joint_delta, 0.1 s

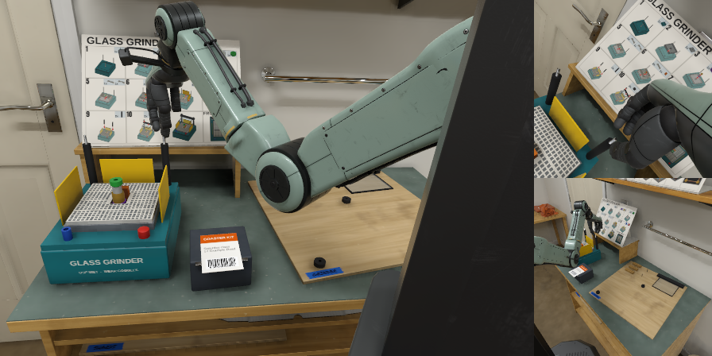R joints -74 41 90 -12 -94 16, 300 673 251, 1 3 -100, 60 80 3, 23, tips 19 35 149, 30 77 150, 8 77 150, -13 48 79. Torso joints 648. Base. Camera -291 122 509, 81 38 -44, 44 -90 5

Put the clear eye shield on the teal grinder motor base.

R500500500500500500523t500472503i496529503m498478472r500500500 B500500500
